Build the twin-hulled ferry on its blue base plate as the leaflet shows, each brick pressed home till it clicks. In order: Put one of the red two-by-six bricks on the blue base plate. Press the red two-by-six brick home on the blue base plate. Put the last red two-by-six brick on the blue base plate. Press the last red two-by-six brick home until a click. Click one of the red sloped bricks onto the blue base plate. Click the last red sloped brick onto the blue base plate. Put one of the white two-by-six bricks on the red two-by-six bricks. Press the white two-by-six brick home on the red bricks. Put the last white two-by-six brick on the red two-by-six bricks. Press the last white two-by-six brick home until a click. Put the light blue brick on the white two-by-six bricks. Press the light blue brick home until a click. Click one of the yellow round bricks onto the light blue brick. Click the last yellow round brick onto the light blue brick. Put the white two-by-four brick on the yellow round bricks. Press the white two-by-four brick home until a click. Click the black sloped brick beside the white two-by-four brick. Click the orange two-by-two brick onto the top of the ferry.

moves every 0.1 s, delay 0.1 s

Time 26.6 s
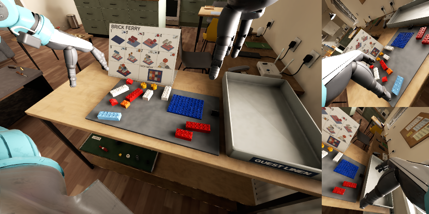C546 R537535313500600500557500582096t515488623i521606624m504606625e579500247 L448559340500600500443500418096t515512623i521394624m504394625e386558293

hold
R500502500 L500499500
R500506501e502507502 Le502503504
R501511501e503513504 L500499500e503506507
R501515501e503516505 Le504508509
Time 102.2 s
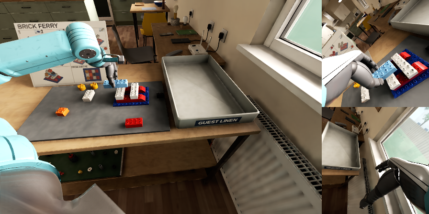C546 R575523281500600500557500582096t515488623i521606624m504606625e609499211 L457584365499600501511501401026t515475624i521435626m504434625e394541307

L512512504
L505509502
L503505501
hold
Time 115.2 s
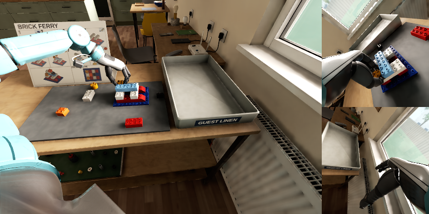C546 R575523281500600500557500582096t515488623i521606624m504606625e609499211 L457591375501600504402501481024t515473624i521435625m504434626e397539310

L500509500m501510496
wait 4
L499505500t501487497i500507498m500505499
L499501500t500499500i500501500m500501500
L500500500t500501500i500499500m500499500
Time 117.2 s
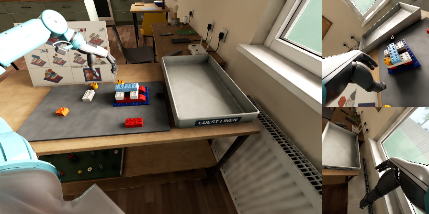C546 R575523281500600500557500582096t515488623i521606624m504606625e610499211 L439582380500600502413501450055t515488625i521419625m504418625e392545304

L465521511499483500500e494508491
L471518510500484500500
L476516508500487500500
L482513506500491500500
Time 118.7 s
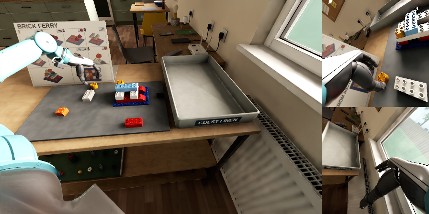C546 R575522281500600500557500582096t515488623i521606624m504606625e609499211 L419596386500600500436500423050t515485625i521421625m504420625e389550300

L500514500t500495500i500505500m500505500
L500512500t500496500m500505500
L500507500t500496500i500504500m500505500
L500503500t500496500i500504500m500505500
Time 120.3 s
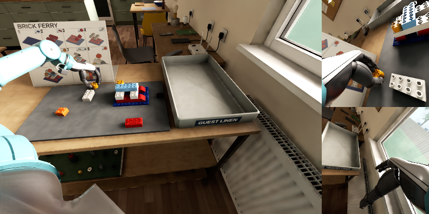C546 R575522281500600500557500582096t515488623i521606624m504606625e609499211 L419602386500600500436500423024t516473624i521433625m504433626e389551299

L500489500
L502479499500501500500
L507472494500505500500
L514469489500510500500
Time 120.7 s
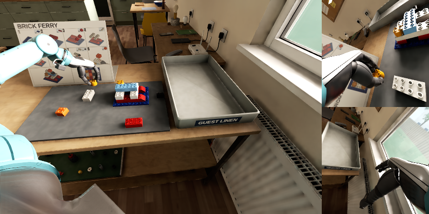C546 R575522281500600500557500582096t515488623i521606624m504606625e609499211 L420596386500600500435500424024t516473624i521434625m504433626e389551299

L523473484500516500500
L529478480500520500500t501481494i500511496m501508497
L531481478500522500500t501479494i500512496m501509497
L531482477500522500500t501477492i499514495m501510496
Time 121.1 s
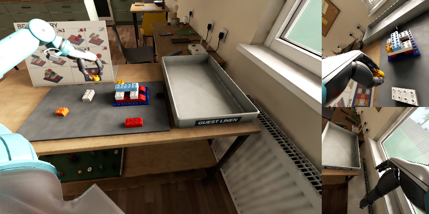C546 R575522281500600500557500582096t515488623i521606624m504606625e609499211 L430585378500600501418501442024t516473624i521434625m504433626e389550299

L531482477500522499500i499513496
L531483477499522499500t502477492
L531489477499522499500
L532496477499522499500
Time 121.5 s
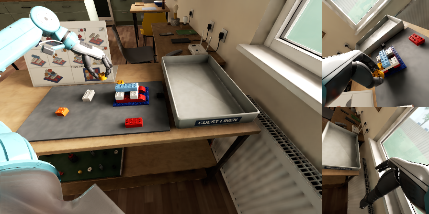C546 R575522281500600500557500582096t515488623i521606624m504606625e609499211 L443577368501600501404501472023t516472624i522434625m504433625e390548302

L531503478500522499500
L528509480500520499500t501479494i499511497m500509497
L521517485499515500500t501481495i499510497m500508497
L514522490499509500500t501484495i499509497
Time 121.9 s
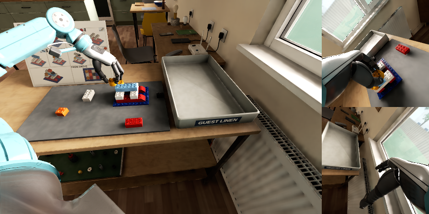C546 R575522281500600500557500582096t515488623i521606624m504606625e609499211 L456579359502600500400502502024t516472624i522434625m504433626e392544305

L506521495500504499500m501507497
L502516498
L500510500m501507498
L500505501500500500500
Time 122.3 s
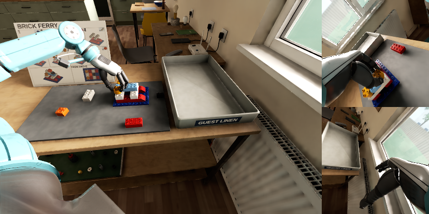C546 R575522281500600500557500582096t515488623i521606624m504606625e609499211 L458587357502600500400502508024t516473624i521434625m504433625e393544305

L500502501
hold
hold
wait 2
L499502501502499500500
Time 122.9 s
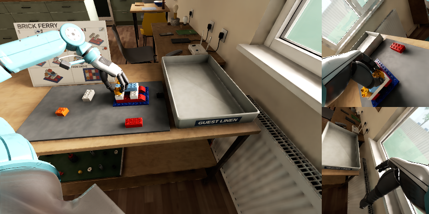C546 R575522281500600500557500582096t515488623i521606624m504606625e609499211 L458588358502600500400502508024t516473624i521434625m504433626e393544305

L499503502504499500500
L500503501503499500500
L500503500
L500504500
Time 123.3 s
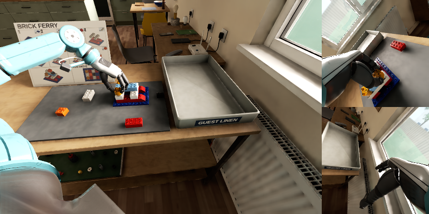C546 R575522281500600500557500582096t515488623i521606624m504606625e609499211 L458589358502600504400502507024t516473624i521434625m504433626e392545304

L500504500
L499506500
L499508500t502481495i499510497m500508497
L498510500t502479494i499511497m500509497
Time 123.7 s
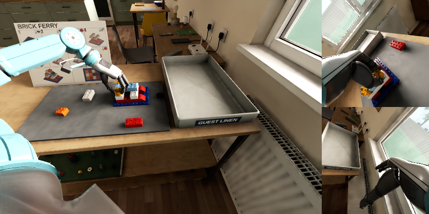C546 R575522281500600500557500582096t515488623i521606624m504606625e609499211 L458590358502600504400502507024t516473624i521434625m504433625e392546304

L498510500t502477493i499513496m500510496
L498509500
L499509501
Lm501509497
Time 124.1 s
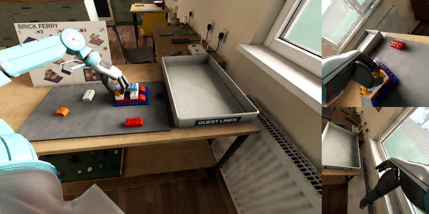C546 R575522281500600500557500582096t515488623i521606624m504606625e609499211 L458591359503600504400502507023t516473624i521435624m503434625e392546304

L499509500
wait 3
L499505501t501488497i500506499m500504499
L499502500t500499500i500501500m500501500
L499501500t500501500i500499500m500499500
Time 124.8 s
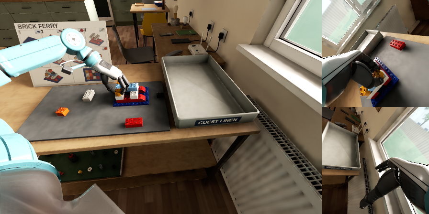C546 R575522281500600500557500582096t515488623i521606624m504606625e609499211 L458591358502600504400502507024t516473624i521435625m504434625e392546304

L500500500t500502500i500499500m500499500
L500498500t500502500i500498500m500498500
L499495500t500502500i500498500m500497500
L498487501t500508500i500490500m500490500
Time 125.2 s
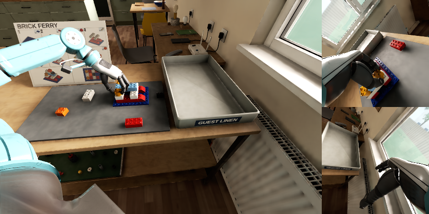C546 R575522281500600500557500582096t515488623i521606624m504606625e609499211 L458591358502600504400502507029t516476624i521432625m503432625e392546304

L495480501t500512500i500486500m500487500
L482478504499499500500i500489500e497499497
L466482508499498501500m501495500e495501495
L454492510499497501500
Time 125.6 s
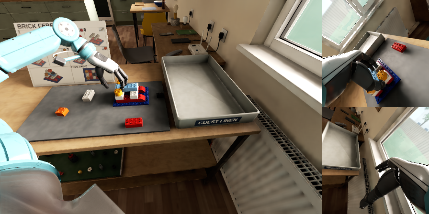C546 R575522281500600500557500582096t515488623i521606624m504606625e609499211 L454583359502600503400502506051t516486624i521420625m503419625e391546304

L449502511498496501500
L451514512498496501500
L455524510499497501500
L462526508499498502500
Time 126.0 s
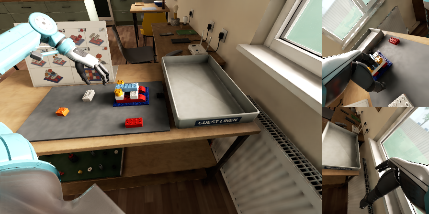C546 R575523281500600500557500582096t515488623i521606624m504606625e610499211 L434584364502600501400502501054t516488624i522419625m504418625e390549301

L470522507499498502500
L479517506
L486513504500499501500
L492507502
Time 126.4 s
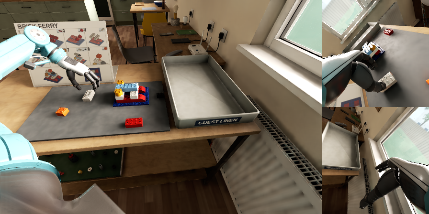C546 R575523281500600500557500582096t515488623i521606624m504606625e610499211 L421593367500600500400500498054t516488624i522419625m504418625e390550300

hold
L500500500
hold
hold
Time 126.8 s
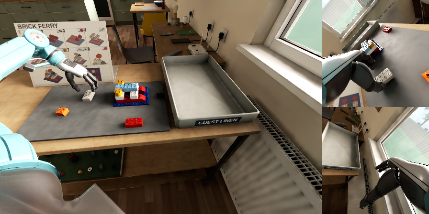C546 R575523281500600500557500582096t515488623i521606624m504606625e609499211 L419595367500600500400500498054t516488624i522419625m504418625e390550300

L501505499t500496500i500503500m500503500
L501510498t500493500i500505500m500505500
L500513498m500505500
L500514499t499495500i500505500m500505500
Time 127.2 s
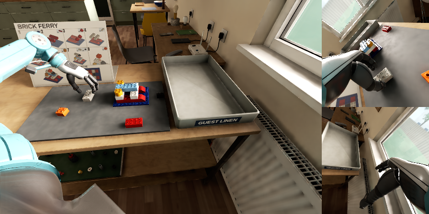C546 R575523281500600500557500582096t515488623i521606624m504606625e610499211 L419598367500600500400500497047t516483624i521422625m504422625e389551300

L500512499t499497500i500504500m500505500
L500508500t500497500i500504500m500505500
Lt500497500i500504500m500505500
L500501500t500496500i500504500m500505500
